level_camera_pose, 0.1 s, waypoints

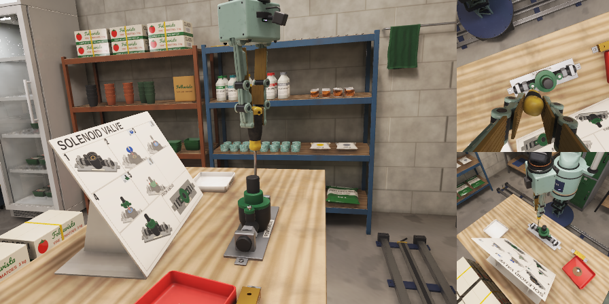R 51 100 765, -1 100 0, -69 0 -73, 32. Camera 362, -1 23 97, 100 6 0
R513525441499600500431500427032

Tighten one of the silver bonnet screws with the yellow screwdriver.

R513526441500600500404500471001
